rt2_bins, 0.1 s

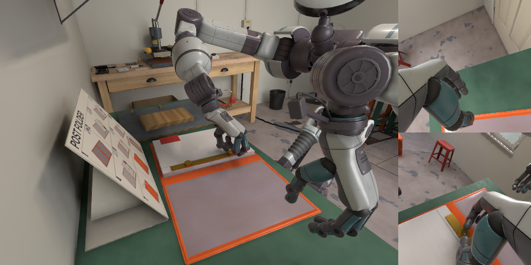R 608 4 24, 0 0 -100, -24 97 0, 8, tips 25 37 133, 28 75 136, 9 55 80. L 705 334 109, 10 -43 -90, 7 -90 44, 41, tips 22 -28 153, 30 -88 154, 6 -89 154. Base. Camera 1020 471 434, -46 -76 -46, -84 54 -5

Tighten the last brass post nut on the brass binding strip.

0 128 128 128 128 128 133 255 128 124 129 128 133 131 128 128 128 128 128 128 128 128 128 168 128 128 128 128 128 128 128 128 128 128 128 128
